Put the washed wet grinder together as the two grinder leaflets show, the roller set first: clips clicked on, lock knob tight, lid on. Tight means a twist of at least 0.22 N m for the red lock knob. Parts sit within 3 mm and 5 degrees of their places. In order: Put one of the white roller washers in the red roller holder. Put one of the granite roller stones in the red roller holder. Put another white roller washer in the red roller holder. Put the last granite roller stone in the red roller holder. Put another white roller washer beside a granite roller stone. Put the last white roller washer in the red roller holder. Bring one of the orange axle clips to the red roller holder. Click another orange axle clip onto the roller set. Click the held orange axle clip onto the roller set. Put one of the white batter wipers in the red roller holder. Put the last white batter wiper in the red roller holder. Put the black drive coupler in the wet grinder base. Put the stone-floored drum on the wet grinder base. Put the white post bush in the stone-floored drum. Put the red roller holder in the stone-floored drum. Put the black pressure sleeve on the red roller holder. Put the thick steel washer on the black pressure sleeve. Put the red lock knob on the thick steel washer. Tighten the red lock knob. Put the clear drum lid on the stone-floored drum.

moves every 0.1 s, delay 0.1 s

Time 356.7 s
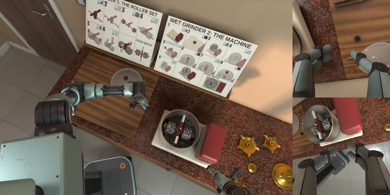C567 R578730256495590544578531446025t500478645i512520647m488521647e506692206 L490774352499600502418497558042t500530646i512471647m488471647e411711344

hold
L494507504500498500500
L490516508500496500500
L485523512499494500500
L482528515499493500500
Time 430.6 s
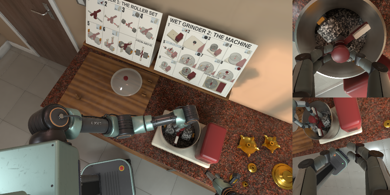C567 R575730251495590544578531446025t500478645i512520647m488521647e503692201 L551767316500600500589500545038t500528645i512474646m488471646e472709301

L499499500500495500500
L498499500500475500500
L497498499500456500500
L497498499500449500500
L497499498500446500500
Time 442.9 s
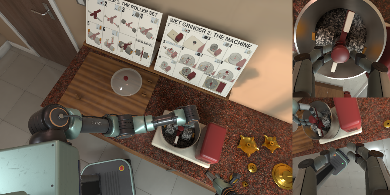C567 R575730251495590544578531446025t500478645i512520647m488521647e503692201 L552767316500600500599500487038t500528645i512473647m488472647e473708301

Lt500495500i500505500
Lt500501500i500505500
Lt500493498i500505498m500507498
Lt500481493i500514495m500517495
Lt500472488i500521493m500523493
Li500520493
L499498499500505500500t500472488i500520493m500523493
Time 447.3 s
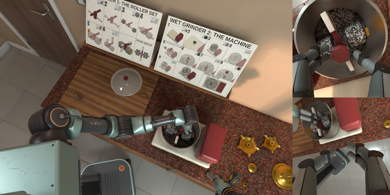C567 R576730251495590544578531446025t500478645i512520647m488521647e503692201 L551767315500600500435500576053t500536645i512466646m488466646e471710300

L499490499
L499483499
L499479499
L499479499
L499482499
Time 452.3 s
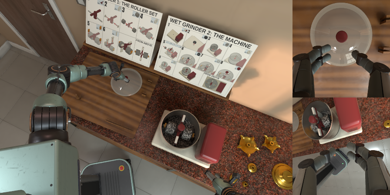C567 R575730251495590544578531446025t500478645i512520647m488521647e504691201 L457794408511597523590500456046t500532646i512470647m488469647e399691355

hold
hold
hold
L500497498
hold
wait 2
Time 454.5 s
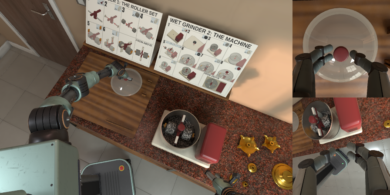C567 R575730251495590544578531446025t500478645i512520647m488521647e504692201 L462805416512597523590500455036t500527646i512474647m488474647e416703349

Lt500495500i500505500m500505500
Lt500495500i500505500m500505500
Lt500501500i500505500m500501500
Lt500498499i500501499m500502499
Lt500488496i500507497m500508497
Lt500479492i500513495m500515495
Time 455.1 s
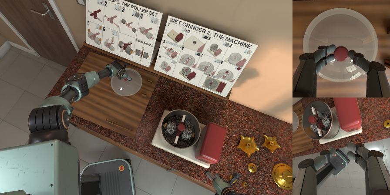C567 R575730251495590544578531446025t500478645i512520647m488521647e504692201 L462805416512597523590500455028t500524646i512480647m488478647e416703349

Lt500477490i500516494m500517494
Lt500478491
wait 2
L497488494
L498479488500501499500
L508476478500505499500i500517494m500518494
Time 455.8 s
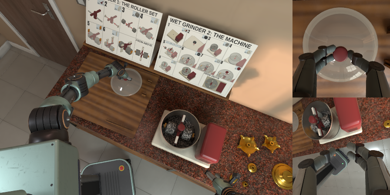C567 R575730251495590543578531446025t500478645i512520647m488521647e504692201 L462805416512597523590500456024t500521645i512481646m488479646e414702349

L520476469500508499500t500477490i500518493m500519493
L527476465500510499500t500476489i500519493m500520493
L530476463499511499500
L530476462499512500500
L529475461500513500500
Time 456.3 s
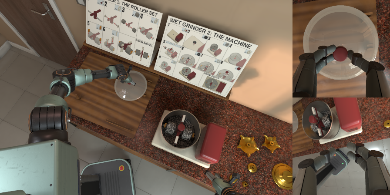C567 R575730251495590544578531446025t500478645i512520647m488521647e504691201 L472792400516596521582499443023t500520645i512481646m488479646e402696352

L527474461500512500500
L526472463500511500500
L529468466500511501500
L529467470500510501500
L531464472500510500500
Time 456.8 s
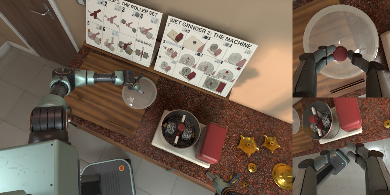C567 R575729251495590543578531446025t500478645i512520647m488521647e504692201 L489777380519597517567500426023t500520645i512481646m488479646e403696353

L530464476501509500500
L531462478500508500500
L532462479500508500500
L533464480500508500500
L534465478500509500500
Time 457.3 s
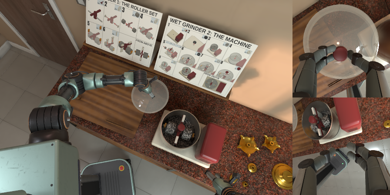C567 R575730251495590543578531446025t500478645i512520647m488521647e504692201 L507758367522597514554501416023t500520645i512481646m488479646e414701350

L535469474499511500500
L534475470499513500500
L533481465500514500500
L531486460500515499500
L527492456500516499500
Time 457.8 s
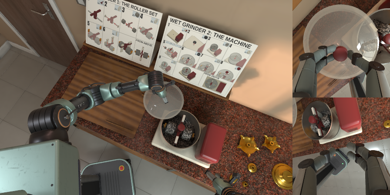C567 R576730251495590543578531446025t500478645i512520647m488521647e504692201 L526743353524597508534500406023t500520645i512481646m488479646e437711337

L523497452500517499500
L517503452500516499500
L514507453500516499500
L510513458500515500500
L507516467501512500500
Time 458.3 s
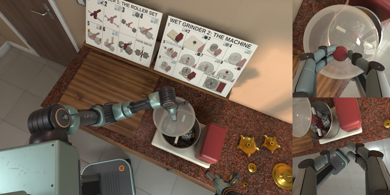C567 R576730251495590543578531446025t500478645i512520647m488521647e503692201 L539744327527596500503499400023t500520645i512481646m488479646e451718315

L504515476501509500500
L503511483500507500500
L501505491
hold
hold
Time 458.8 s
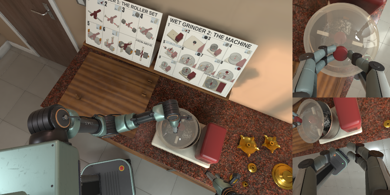C567 R576730251495590544578531446025t500478645i512520647m488521647e503692201 L542751315526597497487500401023t500520645i512481646m488480646e453721304

hold
hold
hold
L498499500
hold
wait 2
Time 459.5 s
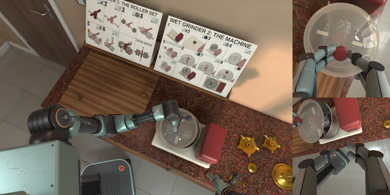C567 R576730251495590544578531446025t500478645i512520647m488521647e503692201 L542751315526597497487500401023t500520645i512481646m488480646e453721304

L500499499
L502499499501500501500
L504500499
L504501499500500502500
L504500499500500502500
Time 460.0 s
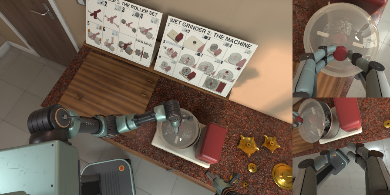C567 R576730251495590544578531446025t500478645i512520647m488521647e503692201 L544752315524597497487500401023t500520645i512481646m488480646e454720303

L504500499501500502500
L503500499
L503500498501500501500
L504500498501500501500
L504500499501500502500
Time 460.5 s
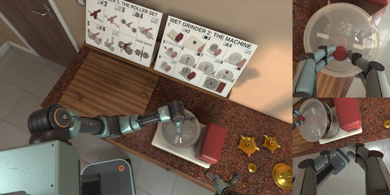C567 R575730251495590544578531446025t500478645i512520647m488521647e503692201 L546753315521598498487501401023t500520645i512481646m488480646e458718302

L503500499500500502500
L504500499500500502500
L504501499
L503500499501500501500
L503500499501500502500
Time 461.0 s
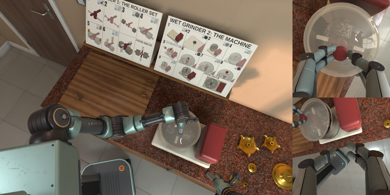C567 R576730251495590544578531446025t500478645i512520647m488521647e503692201 L549754315518598499487501401023t500520645i512481646m488480646e462716301

L504500499501500502500
L504501499
L503501499501500501500
L502502499
L500503499500500501500
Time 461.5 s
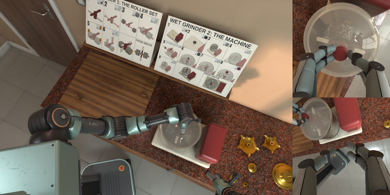C567 R576730251495590544578531446025t500478645i512520647m488521647e503692201 L551755315514599501487502401023t500520645i512481646m488480646e466714300

L499503499
L499503500
L499504500
L498504499
L498502499
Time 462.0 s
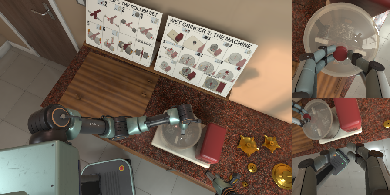C567 R575730251495590544578531446025t500478645i512520647m488521647e503692201 L552758315514599500487502401023t500520645i512481646m488480646e466714300

L499500499
Lt500477491
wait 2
L499501500t500488496i500510497m500510497
Lt500500499i500501500m500501500
Lt500501500i500499500m500499500
Lt500502500i500497500m500497500
Lt500503500i500496500m500496500
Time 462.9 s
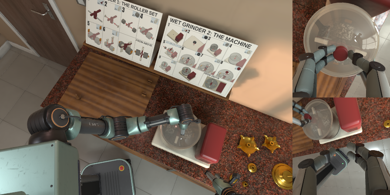C567 R575730251495590544578531446025t500478645i512520647m488521647e503692201 L552759315514599500487502401026t500522645i512480646m488478646e466714300

Lt500508500i500491500m500492500
Lt500509500i500491500m500492500
Lt500506500m500495500
L498498499
hold
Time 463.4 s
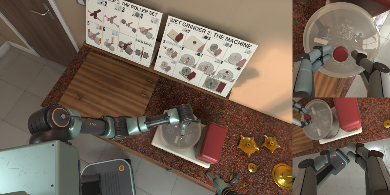C567 R576730251495590544578531446025t500478645i512520647m488521647e503692201 L552759315514599500487502401043t500531645i512471646m488470646e466714300

L499493499
L499483499
L503477496
L510478489
L516481483
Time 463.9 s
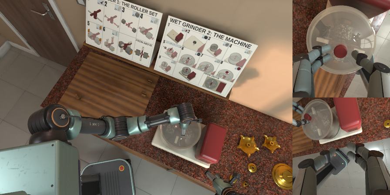C567 R575730251495590544578531446025t500478645i512520647m488521647e503692201 L552755315514599500487502401045t500532645i512469646m488469646e467713300

L519487479
L520490478
L521490477
L521490478
L521490478
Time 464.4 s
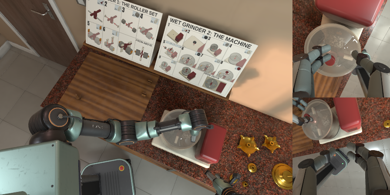C567 R576730251495590544578531446025t500478645i512520647m488521647e503692201 L562747305513599500487502401045t500532645i512469646m488469646e477705293

L520490479
L520490478
L521490478
L520490478
L517491481
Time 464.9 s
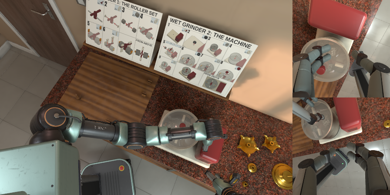C567 R576730251495590544578531446025t500478645i512520647m488521647e503692201 L576742292513599500487502401045t500532645i512469646m488469646e488692288

L512493486
L506495491
hold
hold
hold
